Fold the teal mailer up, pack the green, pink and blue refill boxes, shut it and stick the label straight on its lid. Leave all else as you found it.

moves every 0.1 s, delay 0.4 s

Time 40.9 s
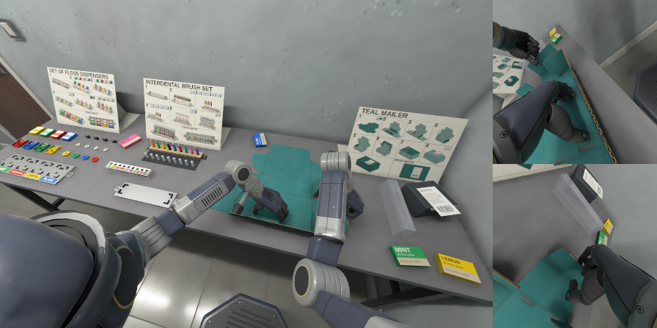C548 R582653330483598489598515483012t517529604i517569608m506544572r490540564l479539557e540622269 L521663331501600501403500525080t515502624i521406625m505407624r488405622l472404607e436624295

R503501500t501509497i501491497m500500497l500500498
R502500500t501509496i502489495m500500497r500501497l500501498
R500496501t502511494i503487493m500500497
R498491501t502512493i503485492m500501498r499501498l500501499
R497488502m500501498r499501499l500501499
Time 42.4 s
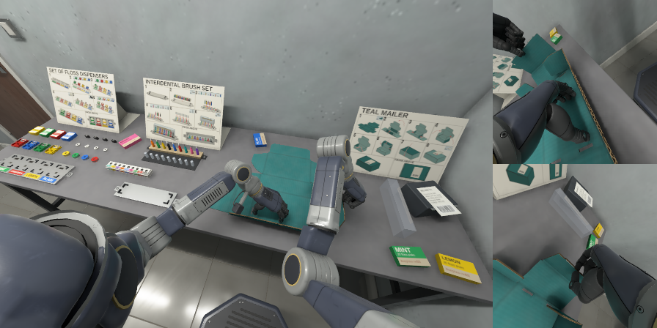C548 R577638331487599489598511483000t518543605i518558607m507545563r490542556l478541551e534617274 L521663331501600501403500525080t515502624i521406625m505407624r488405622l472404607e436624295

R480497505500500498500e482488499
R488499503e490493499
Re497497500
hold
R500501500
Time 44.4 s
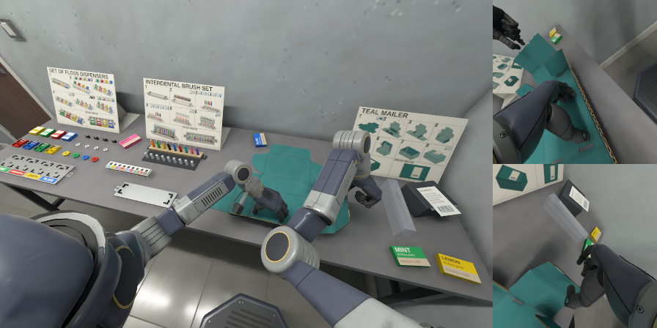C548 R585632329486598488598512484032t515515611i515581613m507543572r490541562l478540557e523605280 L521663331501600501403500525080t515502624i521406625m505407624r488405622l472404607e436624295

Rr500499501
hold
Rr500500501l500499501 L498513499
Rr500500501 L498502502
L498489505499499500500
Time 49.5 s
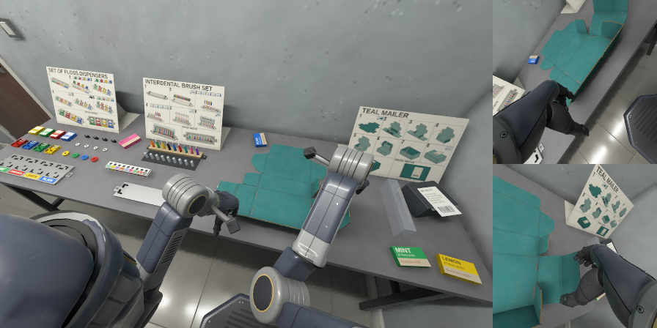C548 R571627329501599488570508571080t515500624i521594625m504594625r488595622l473592608e517615263 L485636311490598484443481420051t515498626i515407627m506457572r490460564l479461558e437635261

R486505499501469502500 L506527492509485496500e450469506
R485506498501467503500 L507528492509485495500e464473511
R486506499501466503500 L506519494507489496500e480485510
R486506499502465503500
R485506499502465503500 L501500499
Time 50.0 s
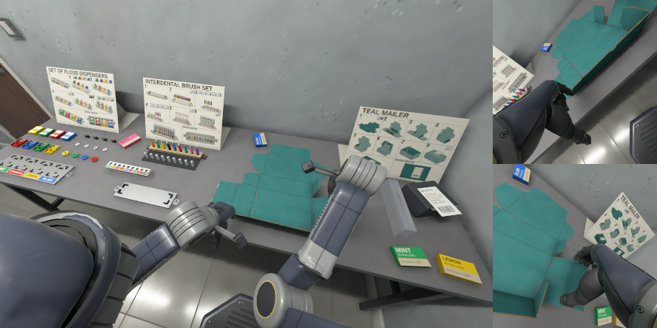C548 R566629330503599490536508593080t515500624i521594625m504594625r488595622l473592608e519618260 L484645309495600493463491407064t515507624i515399625m506457574r490460566l478461559e415626257

R485505499501465502500e508499509
R485505499501465502500e508497512
R484506499501465503500e509497512
R485506499501465503500e510497512
R485507499502465503500e511496512
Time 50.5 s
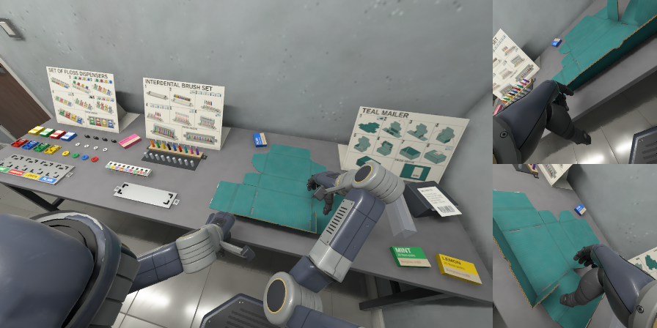C548 R557632330504600494471506595080t515500624i521594625m504594625r488595622l473592608e524621261 L486652308500600500475500403064t515507624i515399625m506457574r490460566l478461559e405619261

R488508498502470502500
R490509497501477501500
R492509498501481501500
R493512498502483501500e524513494
R493524495503487500500e528521481
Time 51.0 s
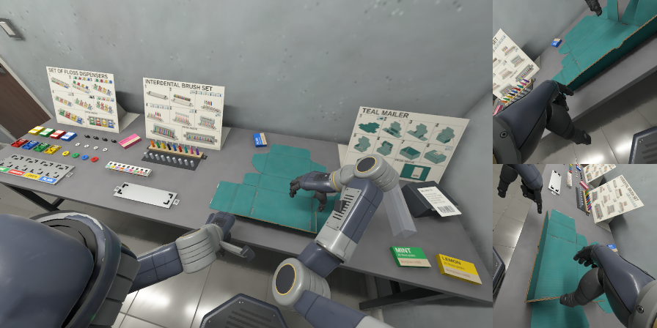C548 R549636330502600499418502557080t515500624i521594625m504594625r488595622l473592608e529619267 L486652307500600500475500403064t515507624i515399625m506457574r490460566l478461559e405619261

R495536491504491500500
R496539491505495500500
R498535492505499499500
R499520496
R500505498
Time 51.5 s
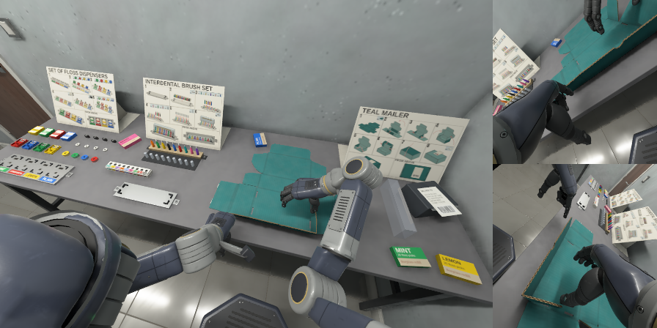C548 R544646328501600503404500528080t515500624i521594625m504594625r488595622l473592608e538624264 L486652307500600500475500403064t515507624i515399625m506457574r490460566l478461559e405619260

hold
hold
hold
hold
L500499498
R500499498
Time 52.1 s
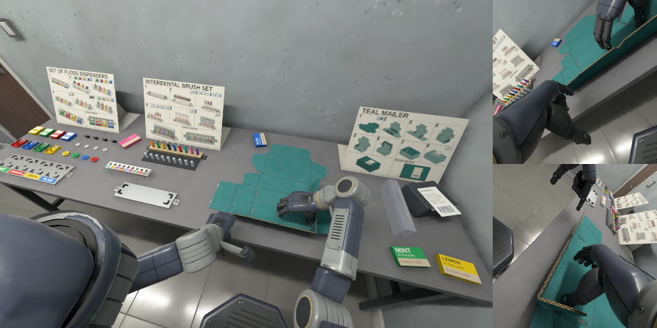C548 R543658326502600508403500526080t515500624i521594625m504594625r488594622l473592608e540630254 L486652308500600500475500403064t515507624i515399625m506457574r490460566l478461559e405619261

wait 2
R501501498 Lt500499500i500501500
R500507494502499500500 L502500500500500499500t500490500i500510500
R500513491504499499500 L503500503t500488498i500513496e502502507
R500514494 L505500512500495500500t500489494i500512493e512509513
R500513498 L508500522500489500500t500490488i501513483e525517514
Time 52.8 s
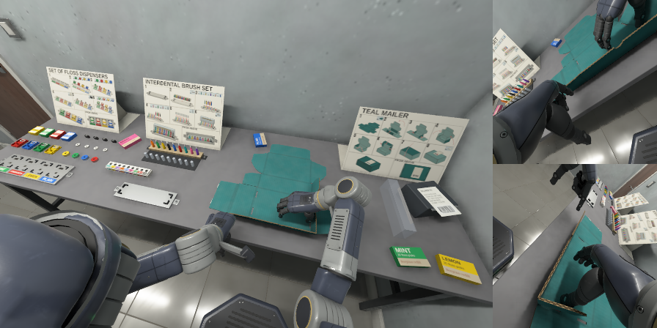C548 R543658326502600509403500526080t515500624i521594625m504594625r488594622l473592608e540630254 L486652307500600500475500403064t515507624i515399625m506457574r490460566l478461559e405618261

R500511499 L511500530500485500500t501489485i501511486e538524510
R501512499 L514500534501484500500t501488487i501510490e552530499
R501513499 L519501532501486500500t501487493i501509498e566532484
Ri500501501 L523501527500489500500t501489497i502512500e578528473
Ri500502501 L526501520500494501500t501489499i501512500
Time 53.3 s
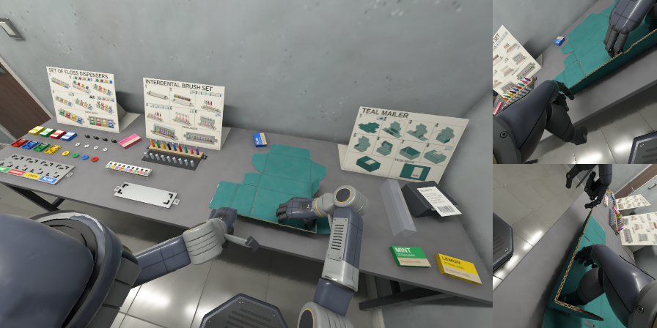C548 R543663324502599512403499525079t515500624i521594625m504594625r488594622l473592608e541632249 L488652313501600500483500401040t515492619i515418617m506457574r490460566l478461559e410622265

Rt500502501 L528502513t501493500i501505500
R502513499 L528502506501503500500i500505500
Ri500503500 L525502502501508500500t500495500i500503500
L519503500501511500500t500502499i501503499
L513503499501511500500t501497497i501507496m500500498r500499498l501500498
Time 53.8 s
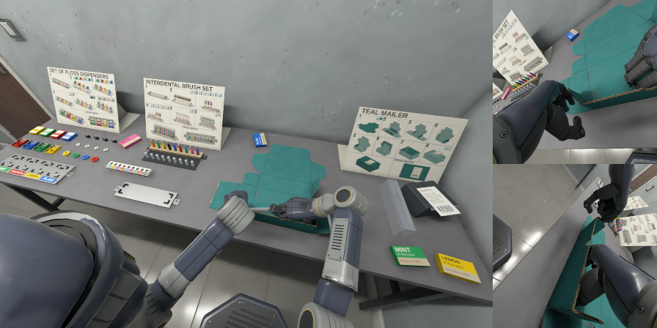C548 R543663325501599513403498524080t515498624i521593626m504594625r488594622l473592608e541632249 L499652329501600500506499400013t517474606i518436608m506457574r490460566l478461559e448636256

Rt501505501i501500500m500499500 L511504498501512500500t502492495i502510494m500500497r500500497
Rt501509501i500497500m500497500 L509504498501512500500t502490495i502510494m500500497l501500497
Rt501513501i500495500m500496500 L507503498500511499500t502489496i502511496m500500497r500500497
L506502497500510499500t502489496i501507499m500500497r500500497l500500498
Rt501512501m500499500 L508503496500507500500t503491497r500500497l500500498
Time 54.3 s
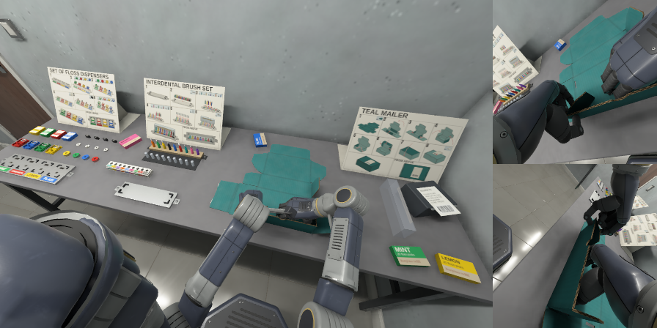C548 R543663325502599513403498524079t515499625i520593626m504594625r488594622l473592608e541632250 L509654330500600500493500400008t516472606i518441607m506457572r490460565l478461559e463636249

Rt501509501i500496501m500501500 L509504495500503500500t503494497i501506499m500500497r500500497l500499498
Rt501507501i500498501m500502500 L510504495t503497498i501504499m500500497l500499498
Rt501505500 L510503495t502500499i501504499r500499497l500499498
Ri501499500m500502500 L510502494t501502500i500503499m500499498l500499498
Rt501506500m500501500 L508501495t501503500i500503498m500499500r499499499
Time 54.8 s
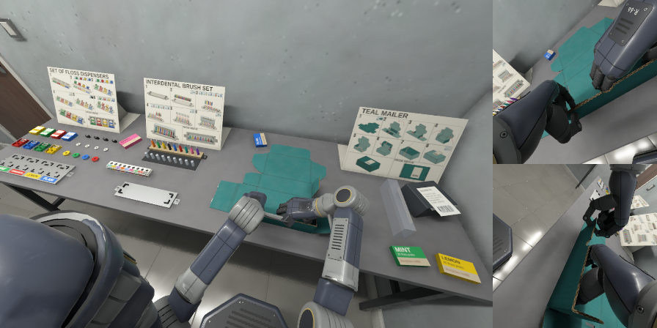C548 R543663325502599513403499525077t514499625i520593625m504590625r488594622l473592608e542632250 L511654328500600500476500403000t516466605i519447605m506456566r490460561l479460555e456637252

Rt501505501 L506500497i500502498m500500502r499498500
Rt501504501 L504499498t500501500i500501499m500500504r500499502l500501502
Rt500503501i500499501 L503499498i500502499m500501504r500500503
Rm500501500 L502499500t500497499i501505498m500500502r500500502
Rt500502500i500500501 Lt501498499m500500499r500499499l501499499
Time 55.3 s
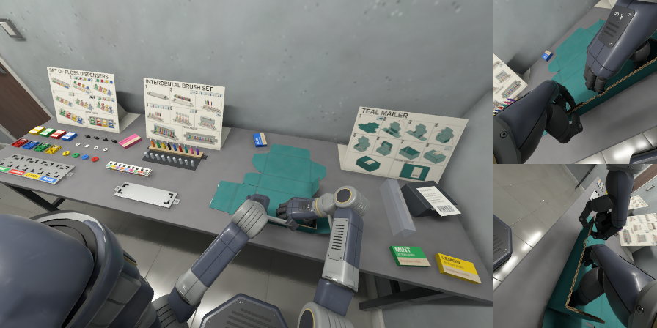C548 R543663325502599513403499525079t515499624i521593625m504593625r488594622l473592608e541632249 L514655325501600500475500403003t517469606i519445607m506455563r490459557l478459552e455636252

L502500502i501503499
R502513500495500500500t501505500i500499500m500499500 Lt500499499m500499500r500500499l501500500
R502513501490500501500 Lm500500501r500501501
R502513501488500501500t501505501 L502500503t500500499m500500502
R502512501488500502500t501504501m500501500 L503500506
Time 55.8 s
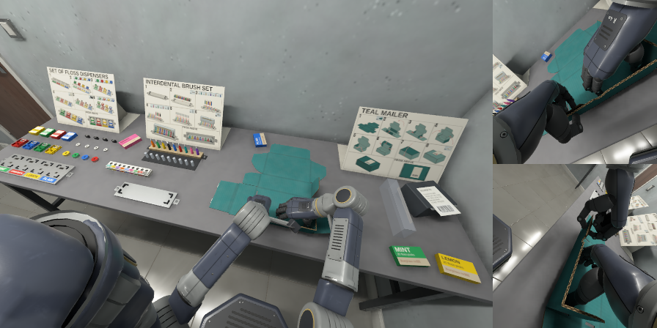C548 R543663325502599513403498525079t515499625i521593626m504593625r488594622l473592608e541632249 L515655325501600500475500403003t517469607i519445607m506456567r490458559l478460554e455636252

R503512500488500502500t500503501i501500500 L503500506r500500501l500500501
R503512499490500501500i500501500 L502500505i500502499m500500501
R502512498493500501500 L501497502
Rt500502500 L500493499
L500484498e511498497
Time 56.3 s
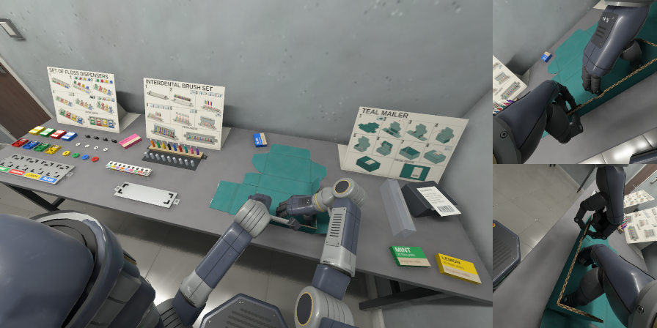C548 R543663325498600498403499525079t515499624i521592626m504593624r488594622l473592608e541629257 L515655326501600500475500403003t517469606i519446607m506456567r490459559l479460554e459636250

L499476498t500498500i500502499r500500501
L500470498l500500501
L500469499t501497500i499494501m500500503r500501503l500501503
L500480500t501497500
L500493501l500500503
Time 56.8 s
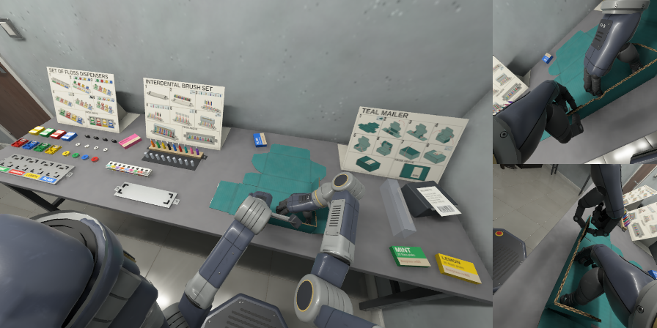C548 R543663326496599490403499524079t515499624i521593626m505593624r488594622l473593608e541627261 L515651327501600500475500403003t517469606i519446607m506456568r490458560l479460555e464635248

Lm500500502r500500502l500500502
Lt500499500m500500502
Lm500500502r500500502
Lm500500502
L501501500l501501501
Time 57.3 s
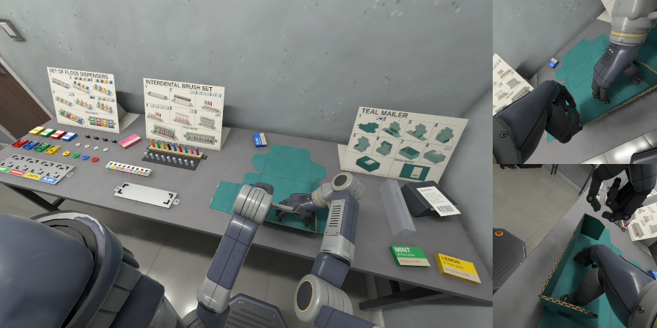C548 R543663326496599491403499524079t515499624i521593626m505593624r488594622l473593608e541627261 L515639326501600500475500403002t518465606i518441608m506456571r490459563l478460558e477632246

L501502501
hold
hold
hold
Le495502504
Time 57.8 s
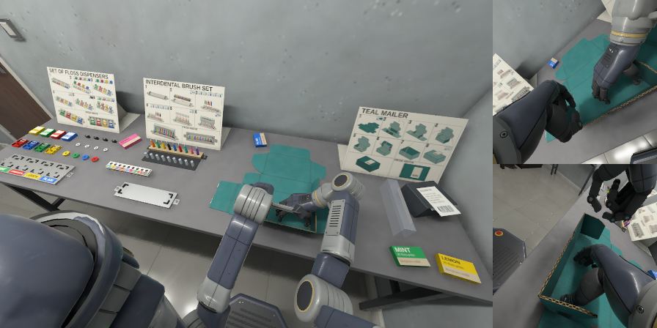C548 R543663326496599491403499524079t515499624i521593626m505593624r488594622l473593608e541627261 L515640326501600500475500403001t518465606i518441608m506456574r490459566l479461560e477632246

Le491504508
Le490505510
hold
hold
hold
R502513496500500499500 L493499496501499498500t499509500i499491500
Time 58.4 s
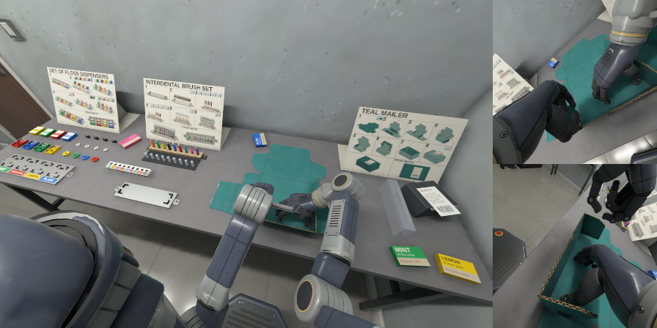C548 R543663326496599491403499524079t515499624i521593626m505593624r488594622l473593608e541627261 L515640327500600500475500403001t518465606i518441608m506456574r490460566l479461560e475633247

R501513496502500498500 L485497492501498496500t499517501i498483500
R501513496502500498500 L481496491501498495500t498519501i498482500e465506502
R501514496502500499500 L482496491501497495500t498512501e456505509
R502514496503500498500 L483496492502497496500t499506500i499495500e441503526
R502514496503500498500 L483495493502497496500
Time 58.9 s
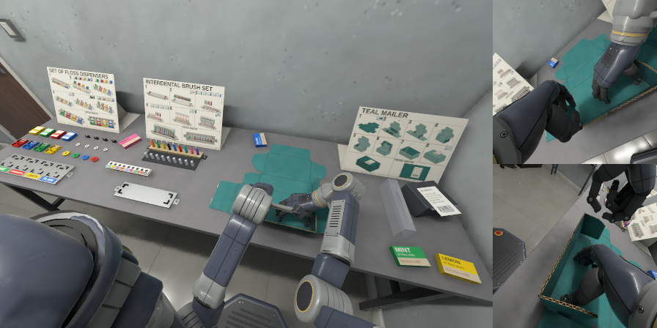C548 R543663326496600492403499524079t515499624i521593626m505593624r488594622l473593608e541627260 L514640326502600501476501403003t518466606i518439608m506456574r490460566l479461560e470634249

L479493491502497494500
L472494488502496492500
R502514498499500499500 L468495485502495492500
L467495491500493492500
L468495513498487494500e462473498
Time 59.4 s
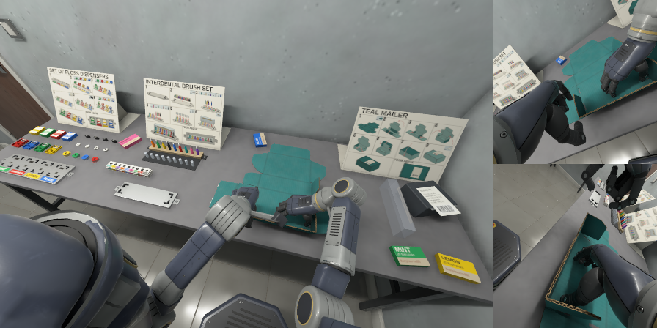C548 R543663325499600501403499524080t515499624i521593625m504593624r488594622l473593608e541630256 L505637321511599505481507402031t516485607i516421608m506456574r490460566l479461560e442636260

L471495536497483497500e487487513
L480498550496483500500e514506525
L488500555494483502500e522507541
L493502558494482503500e523499552
L496503559494480503500e525494553
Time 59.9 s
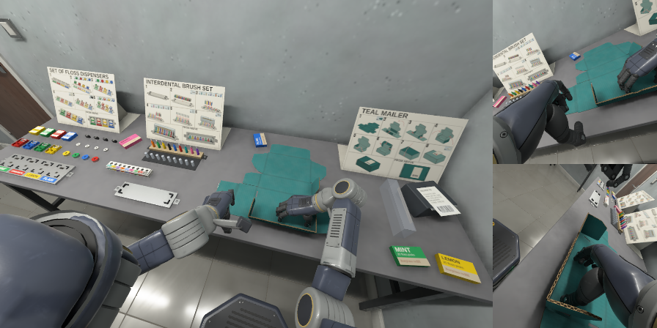C548 R543663326499600502403499524080t515499624i521593625m504593624r488594622l473593608e541630256 L488633319524597510496511401031t516485607i516421608m506456574r490460566l479461560e406619267

L505510553493476503500e533493552
L515517544493472503500e541491550
L524521535494470503500e547491544
L529524529494470503500e551490537
L530526526493470502500e554488532
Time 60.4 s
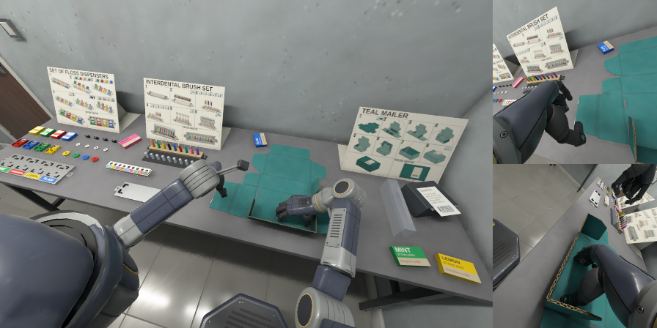C548 R543663325499600501403499524080t515499624i521593625m505593624r488594622l473593608e541630255 L480633348518598507530501405031t516485607i516421608m506456574r490460566l479461560e416618289

L529525525494471502500e554485526
L526525523494473502500e552483520
L523527520495477502500e549482514
L515529512497485501500
L506530504499494500500
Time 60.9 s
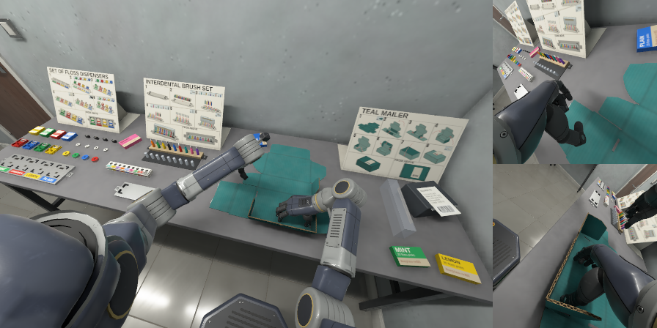C548 R543663325499600501403499524080t515499624i521593625m505593624r488594622l473593608e541630255 L494646369512599500580490440031t516485607i516421608m506456574r490460566l479461560e448610314

L500522501
L499509500
hold
hold
hold
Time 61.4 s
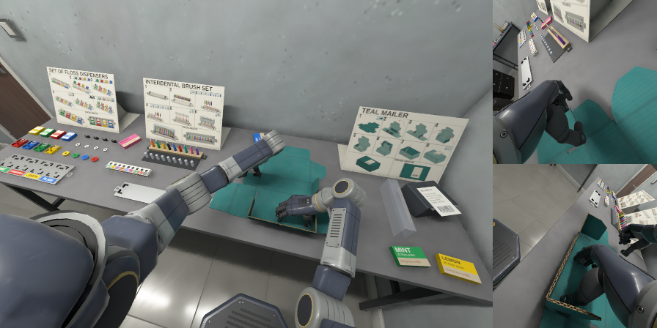C548 R543663325499600501403499524080t516499624i521594625m505593624r488594622l473593608e541630255 L502660375510599496594489467031t516485607i516421608m506456574r490460566l479461560e463606317

L501508500500499501500
L502515500
L504513500
L506506499
L506502499
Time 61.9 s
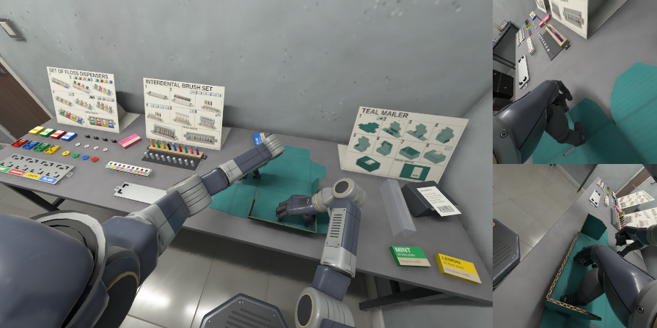C548 R543663325499600501403499524080t515499624i521593625m505593624r488594622l473593608e541630255 L502662375510599497594489467031t516485607i516421608m506456574r490460566l479461560e464607317

L505500499500500499500
L503498499497500493500
L500496500495500486500
L498494501494500483500
L499492501494500484500i500503500
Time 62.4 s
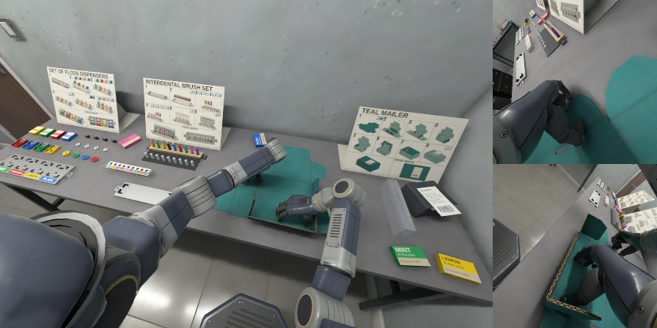C548 R543663325499600501403499524080t515499624i521593625m505593624r488594622l473593608e541630255 L504667375510599497594490467032t516485607i516421608m506456574r490460566l479461560e467607316

L500490500497500490500
L502489499
L504488499500501502500i501504500e500494505
L506487499501501504500e504492506
L508487498502500504500e507493505
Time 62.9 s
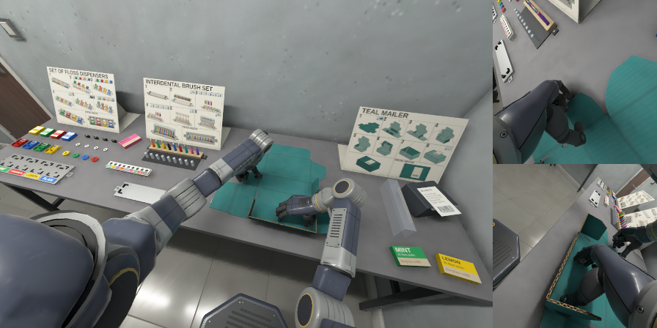C548 R543663325499600501403499524080t515499624i521593625m505593624r488594622l473593608e541630255 L505663375534593488588464470032t516485607i515419608m506456574r490460566l479461560e460609315

L509489497502500505500i500501500
L510490498i500499500
L511491498
L513493497
L515495496
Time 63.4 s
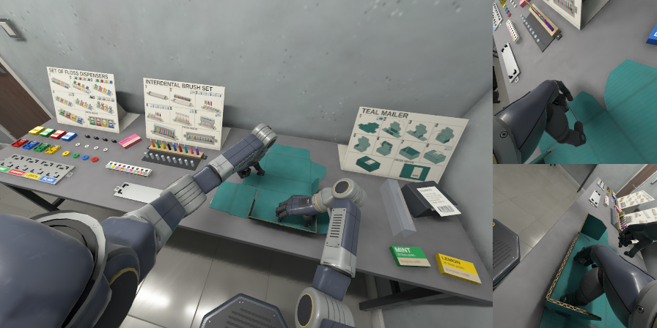C548 R543663325499600501403499524080t515499624i521593625m505593624r488594622l473593608e541630255 L507657374531595490589468468031t516485607i516423608m506456574r490460566l479461560e460607317

L516497496
L517498496
L517500495499504500500
L517501494500510500500
L517503493500512500500
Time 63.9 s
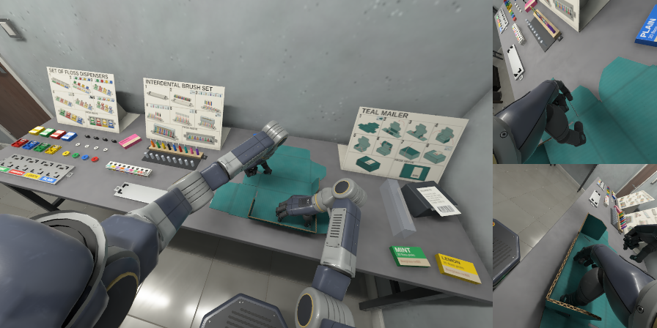C548 R543663325499600501403499524080t515499624i521593625m505593624r488594622l473593608e541630255 L514652372529595490590470468031t516485607i516422608m506456574r490460566l479461560e465605318

L518505492500513500500
L517507492500514500500
L516509493500514500500
L514512494500512500500
L513515494500512500500
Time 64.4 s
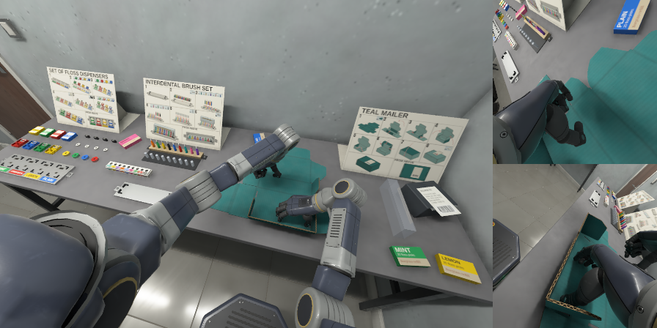C548 R543663325499600501403499524080t515499624i521593625m505593624r488594622l473593608e541630255 L523653369527595486584469456031t516485607i516422608m506456574r490460566l479461560e470604318

L510516495500512500500
L505512497500510500500
L494492501500503500500e491499504
L484470505500495500500e486494509
L479458505502490502500e488492509
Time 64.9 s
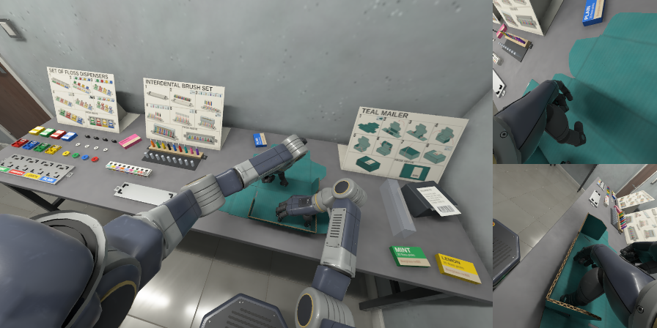C548 R543663325499600501403499524080t515499624i521593625m505593624r488594622l473593608e541630255 L532660365522595479569470435031t516485607i516422608m506456574r490460566l479461560e473605316

L477457502503488504500e491491508
L472463499504487506500e488494506
L465471497504487506500e482497505
L459484494503488505500e466491510
L454496491502490504500e452481514
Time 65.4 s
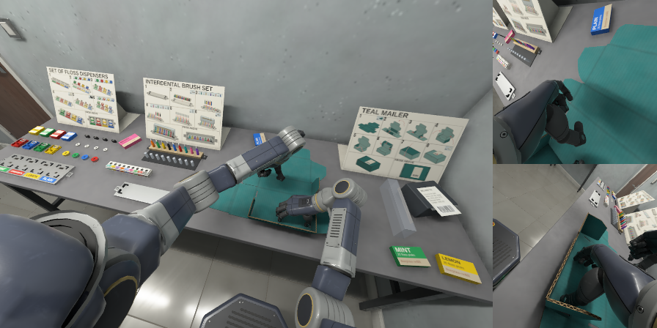C548 R543663325499600501403499524080t515499624i521594625m505593624r488594622l473593608e541630255 L525648366521596482574472438031t516485607i516422608m506456574r490460566l479461560e469604318

L451504490501492504500e448480510
L451506489500493504500e452485503
L451506489500492504500e456490497
L453507490501492503500e460492493
L460514492500494503500e465492492
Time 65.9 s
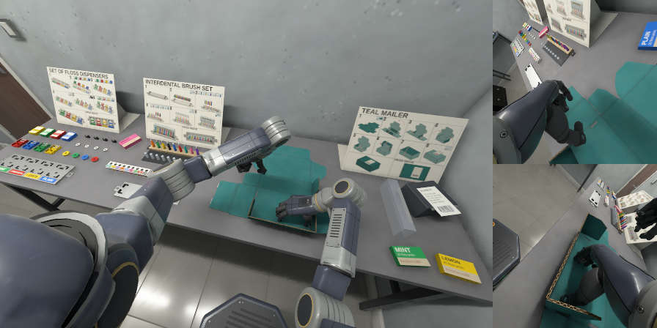C548 R543663325499600501403499524080t515499624i521594625m505593624r488594622l473593608e541630255 L503638363515599493587483454031t516485607i516422608m506456574r490460566l479461560e453599323

L468523494500496503500e473491494
L480531497e482495495
L490535500500499501500e493504495
L494536501e500511494
L496534501e501512494
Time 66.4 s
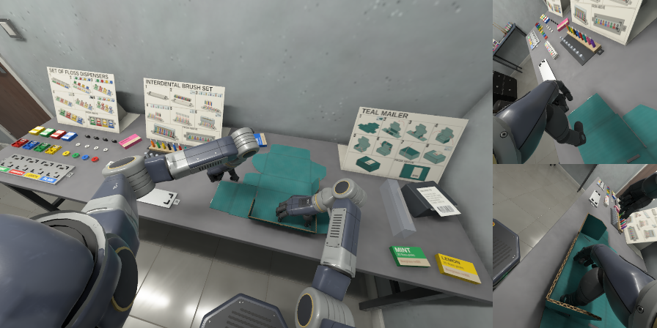C548 R543663325499600501403499524080t515499624i521593625m505593624r488594622l473593608e541630255 L478644358510599496593489465031t516485607i516422608m506456574r490460566l479461560e429593321

L498521501500500500500
hold
hold
hold
hold
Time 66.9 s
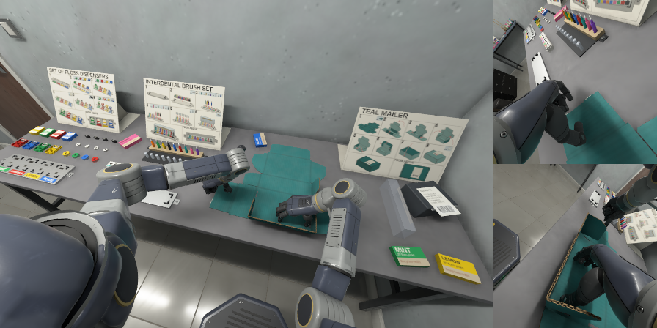C548 R543663325499600501403499524080t515499624i521593625m505593624r488594622l473593608e541630255 L473662358509600496594490467031t516485607i516422608m506456574r490460566l479461560e425595318

hold
L501499500
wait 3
L501478500
L501456500e494481507
L501449500e493465513
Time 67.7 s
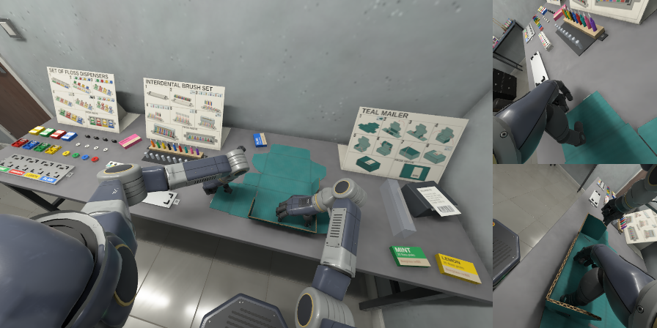C548 R543663325499600501403499524080t515499624i521593625m505593624r488594622l473593608e541630255 L473662358509600497594490467031t516485607i516422608m506456574r490460566l479461560e425596318

L501453500e495456515
L501471500e497470509
Le499489503
hold
hold
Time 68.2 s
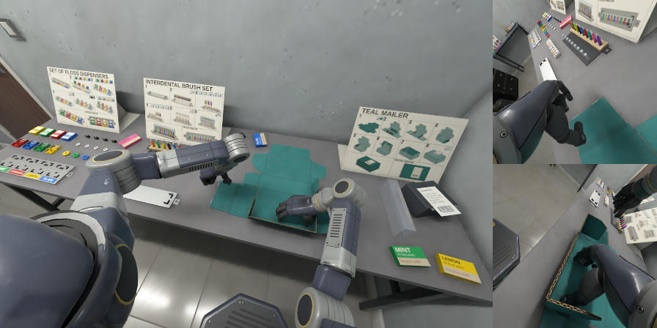C548 R543663325499600501403499524080t515499624i521593625m505593624r488594622l473593608e541630255 L473644358509600497594490467031t516485607i516422608m506456574r490460566l479461560e423588321

hold
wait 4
L528500501501511502500e522485513
L555499503503521504500e543481521
L564500506503522505500e554488519
L558504510502517504500
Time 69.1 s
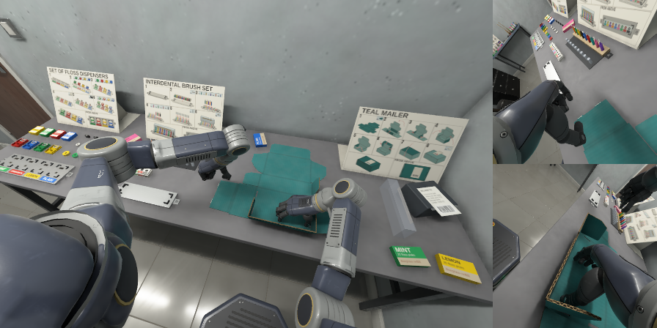C548 R543663325499600501403499524080t515499624i521593625m505593624r488594622l473593608e541630255 L473639358509600497594490467031t516485607i516422608m506456574r490460566l479461560e422580323

L539515521501503501500
L520527531499487497500
L506533533497479495500
L499535529498479495500
L498535517499486496500
